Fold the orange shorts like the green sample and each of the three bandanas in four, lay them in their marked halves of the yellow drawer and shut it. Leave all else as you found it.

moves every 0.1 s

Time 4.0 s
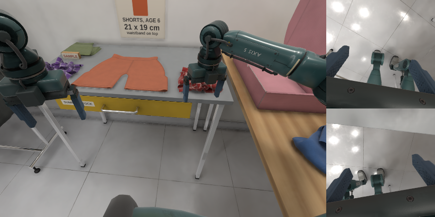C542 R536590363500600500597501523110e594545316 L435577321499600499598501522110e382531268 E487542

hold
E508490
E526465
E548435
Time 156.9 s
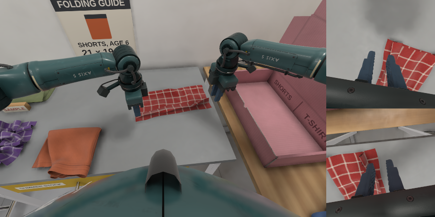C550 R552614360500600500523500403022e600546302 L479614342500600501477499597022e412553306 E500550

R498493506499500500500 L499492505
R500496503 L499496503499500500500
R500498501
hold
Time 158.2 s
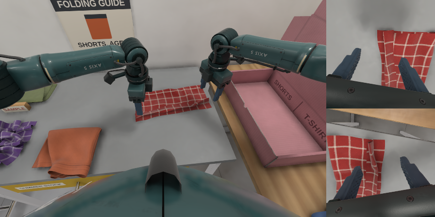C550 R546613364501600502551501414070e593545306 L482613348497600502507498600070e418551309 E500550

R490501505501484499500 L506502510501516501500
R490501505501483499500 L505502509501516502500
R491501505501483499500 L506501509501516502500
R492502506502484499500 L505501509501516501500
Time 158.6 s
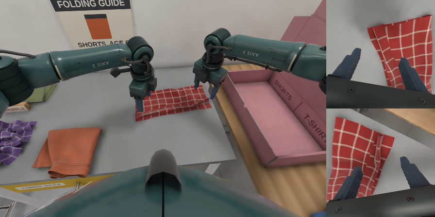C550 R542614366502600504571502429070e590545308 L485614352496600504531498595070e423551311 E500550

R492502506502484499500 L504502508501517501500
R492502505501484499500 L504503508502516501500
R493502505501484499500 L504503509502516501500
R493503505501484499500 L504503509501516502500
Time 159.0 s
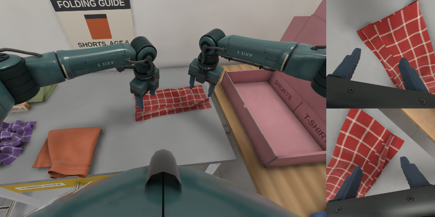C550 R539614368502600507585502448070e587546309 L487615356496600506553497585070e426550311 E500550

R493503505502484499500 L504503508501516502500
R494503506502484499500 L503503508501516501500
R494504506501484499500 L502503507501516501500
R494504506501484499500 L502504507501516501500
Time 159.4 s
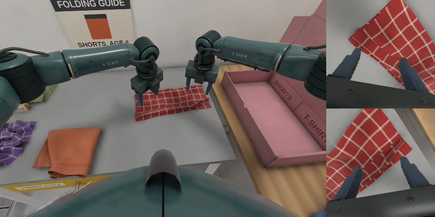C550 R536616371501600509595502470070e584547310 L488616359495600509572497569070e429550312 E500550

R495504505501484499500 L502505508501516502500
R496504505501484499500 L501505508501516502500
R496505506501484499500 L501505507501516501500
R496506506502484499500 L501506507501516501500
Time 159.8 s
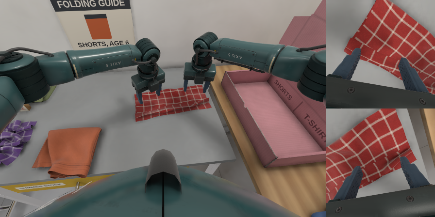C550 R534618373500599511600501493070e581548311 L488618362496599511586498550070e430551312 E500550

R497506506502484499500 L501506507501516501500
R498506506501484499500 L500506507501516502500
R497507506501485500500 L500508507501515501500
R497510506501488500500 L500511507501512501500
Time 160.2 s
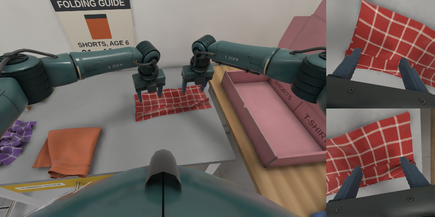C550 R533621376498599513599500517070e579549311 L489621365497599513596500529070e432552313 E500550

R499518505501493499500 L499518506501507501500
R499525505 L499525505
R499524504 L499525504
R500519503 L499519503
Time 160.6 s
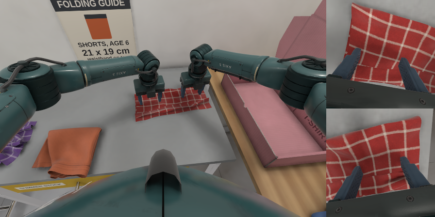C550 R532630378498599513597499523070e575554311 L488630367497599514597500523070e435556312 E500550

R500510501 L500510502
hold
hold
hold
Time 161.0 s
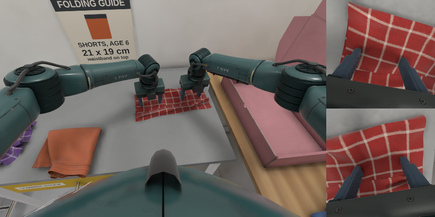C550 R532632378498599514597499523070e574556311 L488633368497599514597500523070e436557312 E500550

R501500498 L500500497
R502500496 L500500494
R503500492500500501500 L501500491
R503500489 L502500489
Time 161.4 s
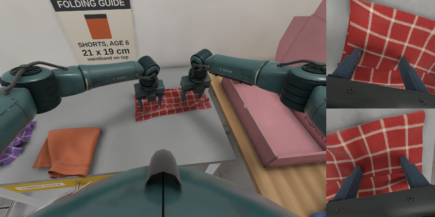C550 R533632376497599514597500523070e576555310 L489633365497599514597500523070e434557312 E500550

R503500487 L503500487
R503500486 L503500485
R504500485 L503500485
R504500484 L504500484499500499500
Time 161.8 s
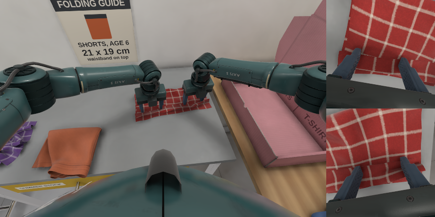C550 R534632369497599514597500523070e583555309 L490633359497599514597500523070e431557311 E500550

R504501484 L504500484
R504501484 L504501484
R503501485 L504501485
R503500485 L504500485
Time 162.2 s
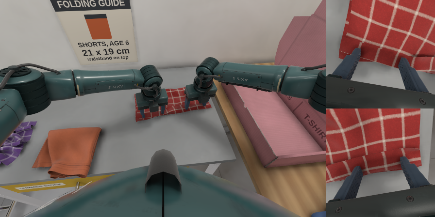C550 R536632363497599514597500523070e589554307 L492633352498599514597499523070e429557311 E500550

R503500485 L504500486
R503500486 L503500486
R504500487 L503500487
R503499488 L503499488
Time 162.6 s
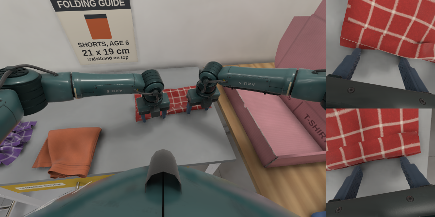C550 R537632357497599514597500523070e594553304 L493633346498599514597499523070e427557310 E500550

R503495489e507493498 L503495488
R502490490 L503490489
R502487493 L502487493
R501487496 L501486497
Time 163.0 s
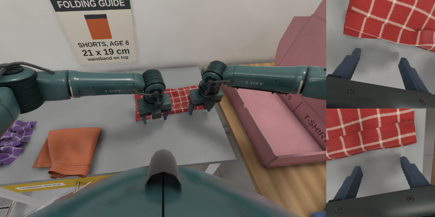C550 R538629353497599514597500523070e597550303 L494629343498599514597499523070e426556311 E500550

R500486500 L500486500
R499486501 L500486500
R499486501 L499486501
R500485501 L500485502
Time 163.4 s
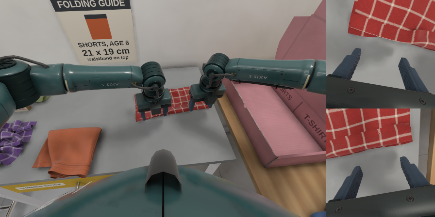C550 R538622354497599514597500523070e598548303 L494622343498599513597499523070e425553311 E500550

R500485502 L500485502
R500487502 L500486501
R499489502 L499489501
R499492502 L500492502
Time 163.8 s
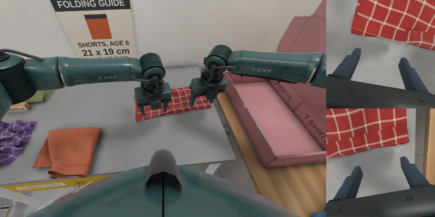C550 R538617354497599514597500523070e599545303 L494617343498599513597499523070e425550311 E500550

R499496501
L500499501
hold
hold
R500500506 L499500507
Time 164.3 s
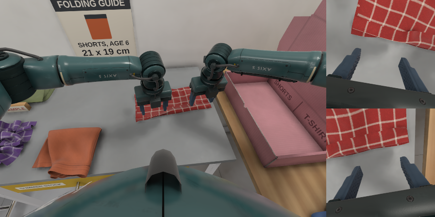C550 R538616355497599514597500523070e598545303 L494616344498599513597499523070e425549311 E500550

R499501515501500501500 L498500515501500501500
R497502524502500501500 L497501524502500501500
R497503529503501500500 L496503529502501501500
R497504532503501500500 L495504532502501500500
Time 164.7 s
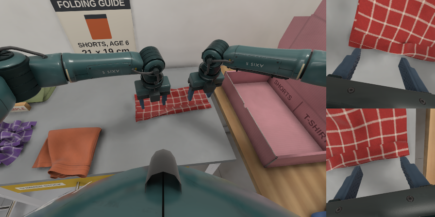C550 R537617362496599515597500523070e594546306 L493617351496599515597500523070e427549312 E500550

R497506532504501501500 L495506531503501500500
R497508528504501501500 L495507528503501501500
R498509524504501501500 L495509524503501501500
R499511520503501501500 L495511520503501501500
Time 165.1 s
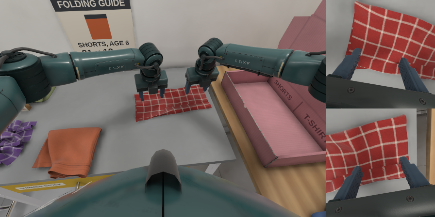C550 R536620376495598521598500521070e586549309 L491620365496598519598500521070e432551313 E500550

R499514517503500500500 L495514517
R498519513502500500500 L496519513
R499523509 L496523509
R499520506 L497522506
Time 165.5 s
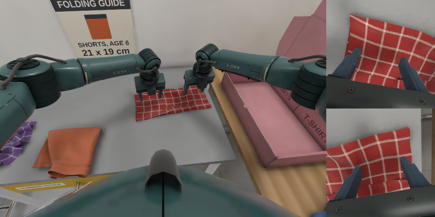C550 R535628381495597523598500520070e580553310 L489628371495598520598501520070e436555312 E500550

R500515503 L498516503
R500508502 L499509501
R500503500
L500500500
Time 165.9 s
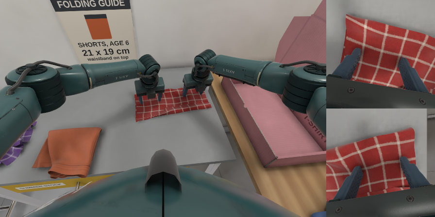C550 R535632382495597523598500521070e578556310 L488632372495598520598500520070e437557312 E500550

hold
hold
hold
R500500500 L500501501
R500501500
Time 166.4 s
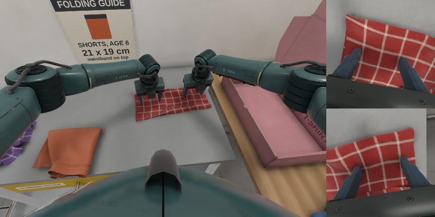C550 R535632382495597523598500520070e578556310 L488632372495598520598500520070e437557312 E500550

L500502500
hold
R500501501 L500501500
L500501500
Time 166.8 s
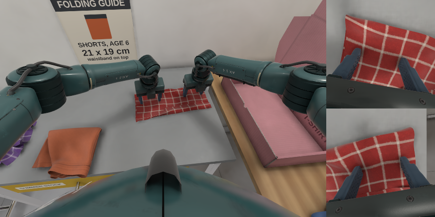C550 R535632382495597523598500520070e578556310 L488633372495598520598500520070e437557312 E500550

R499501500
R499501500 L500501500
L500501500
R501501500
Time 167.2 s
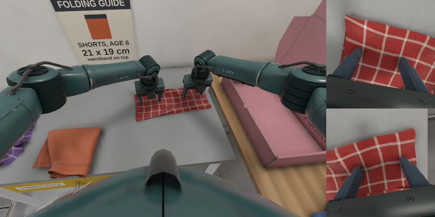C550 R535633383495597523598500520070e577556310 L488633372495598520598500520070e437558312 E500550

R500501500 L500501501
R500501500
hold
hold
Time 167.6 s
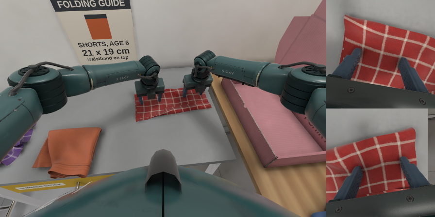C550 R535633383495597523598500520070e577556310 L488634372495598520598500520070e437558312 E500550

R500500502 L499500501
R499500504 L499500503
R498500506 L499500505
R498500508 L499500506
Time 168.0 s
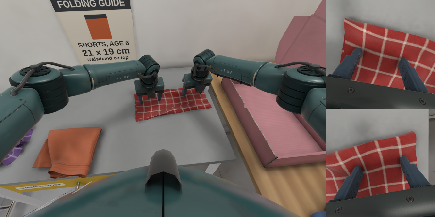C550 R534633385495597523598500520070e575557310 L488634374495598520598500520070e438558312 E500550

R498500510 L498500508
R498500510 L498500508
R498500509 L498500508
R498500509 L498500507
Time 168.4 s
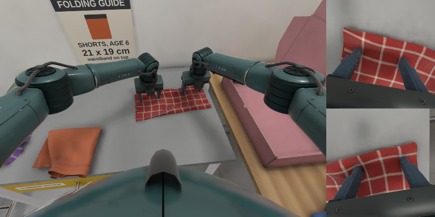C550 R534633389495597523598500520070e569558311 L487634377495598520598500520070e441558312 E500550

R499500507 L499500506
R499500505 L499500504
L500500502
hold
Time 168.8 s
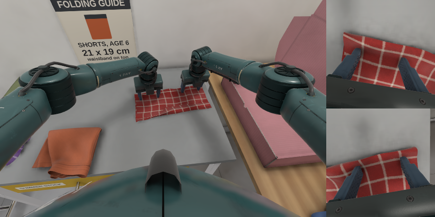C550 R533633390495597523598501520070e565558312 L487634378495598520598500520070e442558312 E500550

hold
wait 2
L500501500
hold
R500501500 L500501501
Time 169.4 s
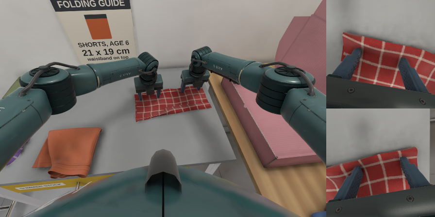C550 R533633390495597523598500520070e565558312 L487634378495598520598500520070e442558312 E500550

L500501501
R499501500 L500502500
R499501501 L499502500500500500497
L500502500500500500509
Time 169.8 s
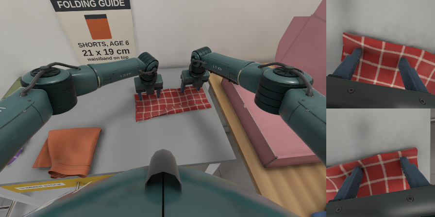C550 R533634391495597523598500520070e564558312 L487634379495598520598501520068e443559312 E500550

L500501500500500500510
R500501500
L499501500500500500494
hold
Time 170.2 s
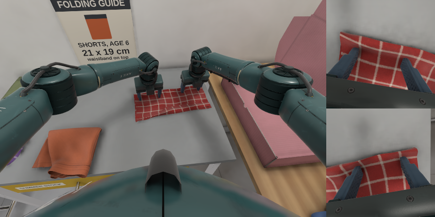C550 R533634391495597523598500520070e564558312 L487634379495598520598501520074e443558312 E500550

hold
L500501500500500500497
hold
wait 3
R500501502501501500500 L499501502
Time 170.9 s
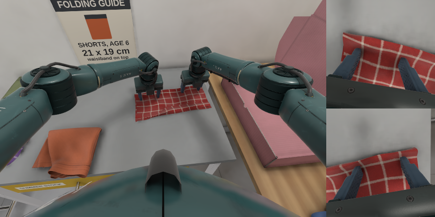C550 R533634391495597523598501520070e564558312 L487634378495598521598501520070e443558312 E500550

R499501504502501500500 L499501503501500500500
R498501506503502500500 L499501505
R498501508503503500500 L498501506502500500500
R498501510504504500500 L498501507
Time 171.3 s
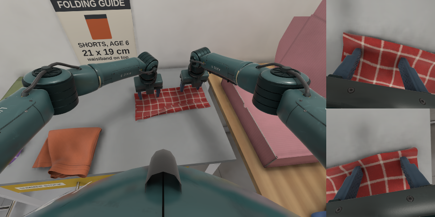C550 R532634393495596527598500518070e562559312 L486634380495597522598500520069e443559312 E500550

R498501510505504500500 L498501507502500500500
R498501509505504500500 L499501507
R499501509504504500500 L499501507502500500500
R499501507503503500500 L499501506
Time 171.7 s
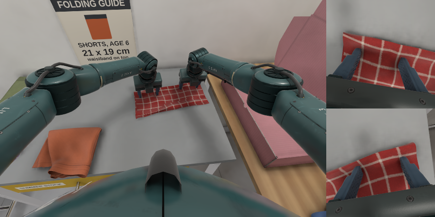C550 R532634397496594533599500512070e559559312 L485634383495597524598500521069e445559312 E500550

R499501505503502500500 L499501504
hold
hold
R500501501
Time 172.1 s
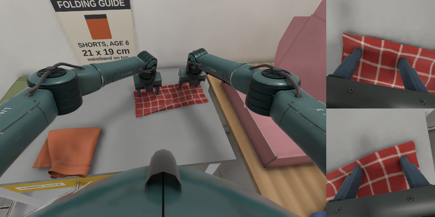C550 R531634398497593536599500510070e559559312 L485634384495597525598500521069e446559312 E500550

hold
hold
R501495499500500500494
R501488497500501500500
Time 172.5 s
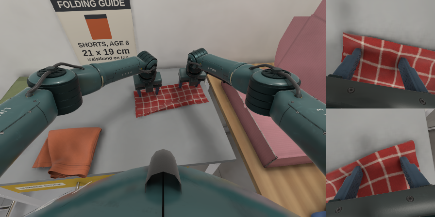C550 R531633398496593536599500510070e560559312 L485634384495597525598500521069e446559312 E500550

R503482496500502500494
R503482494499504501500
R505486492497508502500
R506490491496513503500
